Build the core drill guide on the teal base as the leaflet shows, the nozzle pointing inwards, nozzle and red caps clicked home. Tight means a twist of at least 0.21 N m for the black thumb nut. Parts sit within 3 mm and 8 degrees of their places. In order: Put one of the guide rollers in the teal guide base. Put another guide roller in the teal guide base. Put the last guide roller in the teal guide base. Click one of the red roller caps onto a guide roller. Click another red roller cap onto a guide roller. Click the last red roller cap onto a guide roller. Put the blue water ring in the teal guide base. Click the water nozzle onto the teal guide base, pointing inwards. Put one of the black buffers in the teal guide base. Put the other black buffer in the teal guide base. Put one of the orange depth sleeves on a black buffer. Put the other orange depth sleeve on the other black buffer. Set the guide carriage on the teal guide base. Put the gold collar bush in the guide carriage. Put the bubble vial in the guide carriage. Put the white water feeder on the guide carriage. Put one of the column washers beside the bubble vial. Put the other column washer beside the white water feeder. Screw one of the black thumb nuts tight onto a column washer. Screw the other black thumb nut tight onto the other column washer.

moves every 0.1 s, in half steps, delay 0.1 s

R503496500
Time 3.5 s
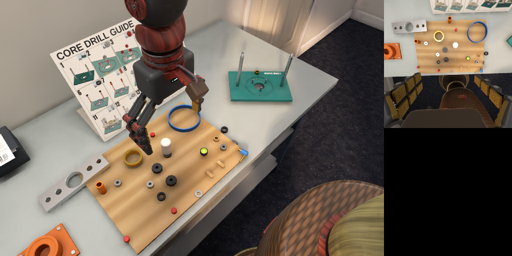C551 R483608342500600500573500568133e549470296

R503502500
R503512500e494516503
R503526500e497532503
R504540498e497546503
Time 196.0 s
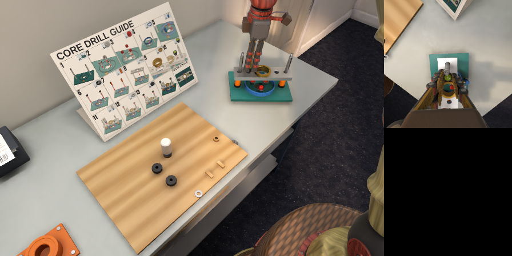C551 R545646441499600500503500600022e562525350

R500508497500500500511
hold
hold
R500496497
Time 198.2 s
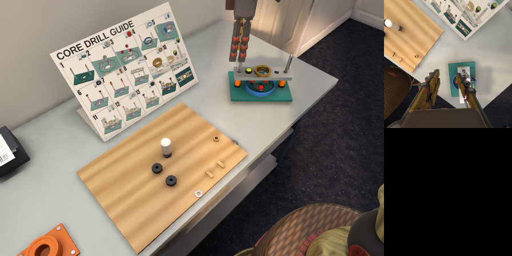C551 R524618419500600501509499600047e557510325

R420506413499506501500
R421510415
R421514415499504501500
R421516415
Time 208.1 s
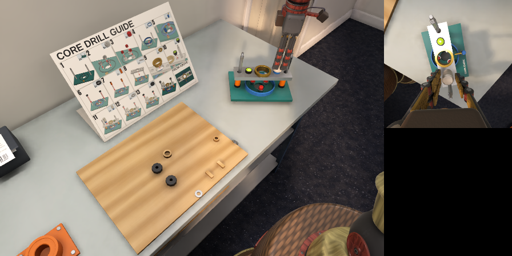C551 R570641441500600500520500598040e572522347

R500452494
R495422490
R489414479
R470428453500502500500
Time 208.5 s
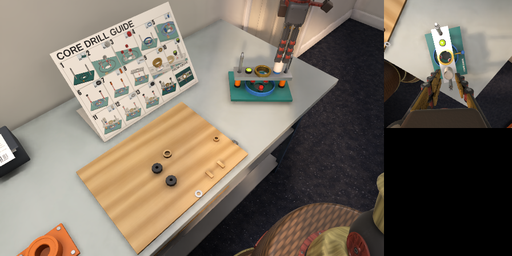C551 R569627438500600501520499598040e572517341

R451458424500504500500
R438484408500506500500
R438494406499508499500
R439504407497508500500
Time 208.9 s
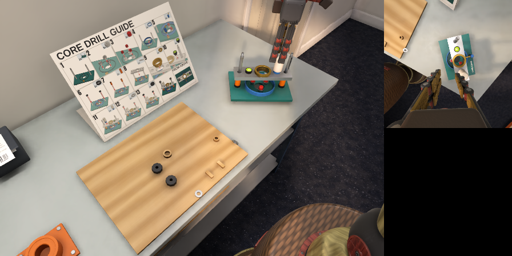C551 R558623422501600501524499597040e568510326

R438508408499508501500
R438512408499506501500
R438512406499504501500
R438516406499504501500
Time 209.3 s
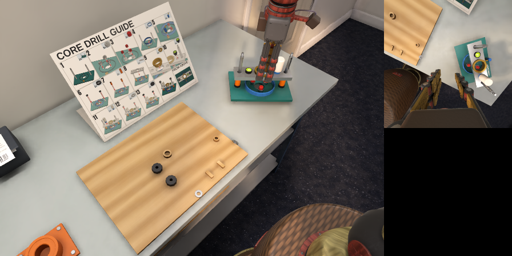C551 R544627401501600501528499596040e566506313

R439518407
R439520407
R438520408
R439522410
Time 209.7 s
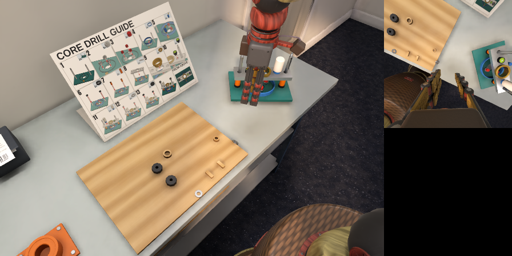C551 R532630385501600501529499596040e564503302

R441526411499498501500
R442528410
R441528411499496501500
R441530411497494503500
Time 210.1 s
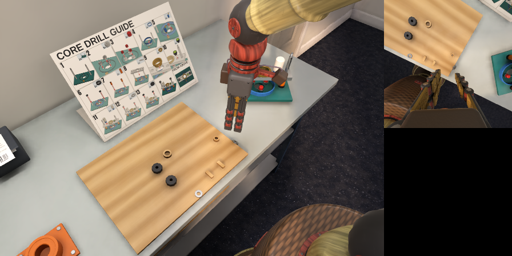C551 R518637364501600501528498596040e564503294

R441532411497492503500
R442536413497492503500
R442538415499492501500
R444542417499490501500
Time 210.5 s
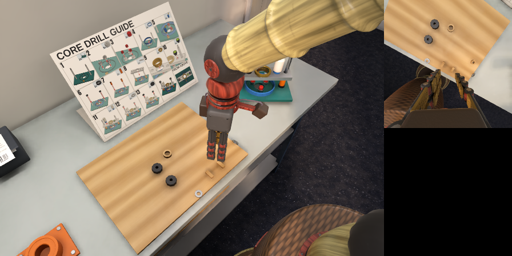C551 R508644348501600501523499597040e561504292

R447548422497488503500
R457556435497486503500
R469558451497486503500
R484552474
